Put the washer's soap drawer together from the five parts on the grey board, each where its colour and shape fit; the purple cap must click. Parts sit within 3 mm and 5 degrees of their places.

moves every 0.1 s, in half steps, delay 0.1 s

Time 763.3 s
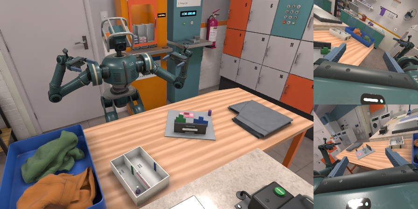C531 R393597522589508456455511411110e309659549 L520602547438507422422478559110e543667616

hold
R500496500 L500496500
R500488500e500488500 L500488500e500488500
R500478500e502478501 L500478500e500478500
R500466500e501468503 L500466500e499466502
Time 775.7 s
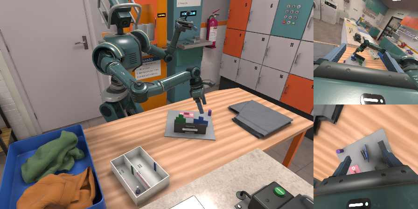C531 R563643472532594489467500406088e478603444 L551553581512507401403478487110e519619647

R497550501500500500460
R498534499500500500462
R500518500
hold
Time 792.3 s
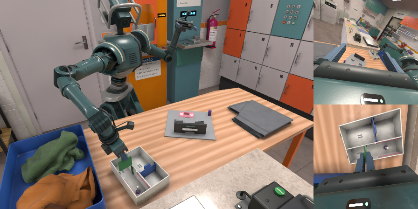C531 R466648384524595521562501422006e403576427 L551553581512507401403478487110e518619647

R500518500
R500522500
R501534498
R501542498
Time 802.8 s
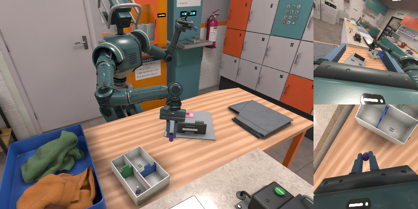C531 R512643408491593465403499523019e442598425 L551553581512507401403478487110e519619647

R430506409500534500500
R432508411499532502500
R431512412499532502500
R432518413498530499500
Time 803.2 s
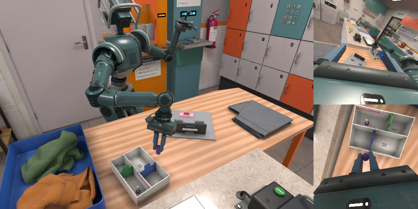C531 R498645389482593469411498546019e434595424 L551553581512507401403478487110e519619647

R433526416498528499500
R438534422499524502500
R448538433499520502500
R464532453500512500500
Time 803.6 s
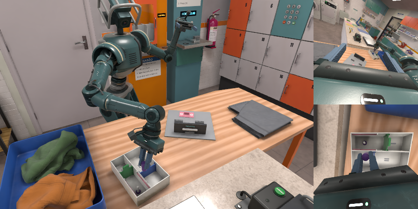C531 R486649374477593473421499562019e431595424 L551553581512507401403478487110e519619647

R479524474498508499500
R492512490
hold
R500500500
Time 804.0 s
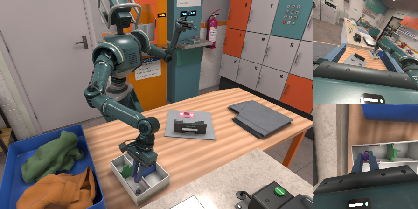C531 R479655365475593475427499569019e432596424 L551553581512507401403478487110e519619647

R500500500
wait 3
R501512498
R502524497499500502500
R502532497
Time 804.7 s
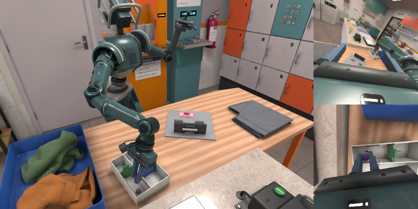C531 R479656365475593475427499569019e433597424 L551553581512507401403478487110e519619647

R501534498
R500528500
R500522500
R500524500
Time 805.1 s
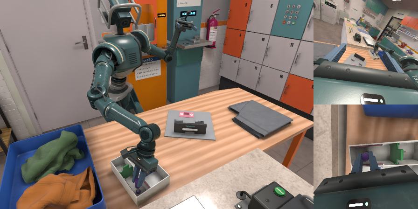C531 R479663364474593474427499569019e435599425 L551553581512507401403478487110e519619647

R500530500
R500528500
R500524500
R499522502
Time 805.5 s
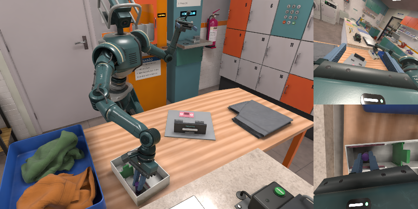C531 R479668364474593474427499569019e436601425 L551553581512507401403478487110e519619647

R498524503
R497530505500500500500
R498538506
R497544508
